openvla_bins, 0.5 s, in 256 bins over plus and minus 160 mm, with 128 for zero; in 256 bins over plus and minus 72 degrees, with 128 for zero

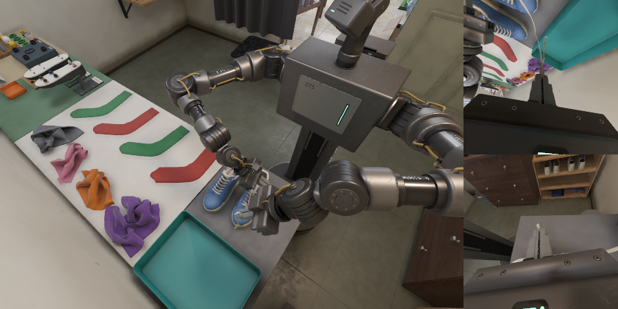R 143 125 815, 75 57 33, -38 78 -49, 1. L 31 166 599, -58 34 74, -23 81 -54, 1. Base. Camera 920, -4 -56 -83

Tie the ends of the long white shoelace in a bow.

111 115 125 114 152 92 1 148 121 122 128 130 129 0 128 128 128
